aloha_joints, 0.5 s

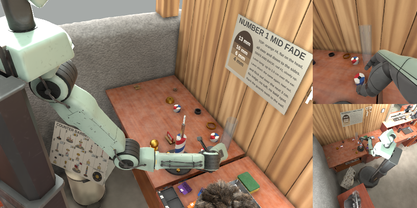R joints 58 25 65 48 -69 -18, 564 -408 832, 36 51 -78, 81 -58 0, 38, tips 19 17 149, 19 96 150, 8 52 89, -13 49 80. Torso joints 673. Base. Camera -323 -575 1836, 68 37 -64, 51 -86 5
[1.011, 0.442, 1.134, 0.833, -1.198, -0.317, 0.33, 0.019, 0.017, 0.149, 0.019, 0.096, 0.150, 0.008, 0.052, 0.089, -0.013, 0.049, 0.080, 0.673, 0.000, 0.000, 0.000]

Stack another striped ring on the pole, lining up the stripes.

[1.006, 0.442, 1.095, 0.837, -1.159, -0.346, 0.33, 0.019, 0.017, 0.149, 0.019, 0.096, 0.150, 0.008, 0.052, 0.089, -0.013, 0.049, 0.080, 0.673, 0.000, 0.000, 0.000]
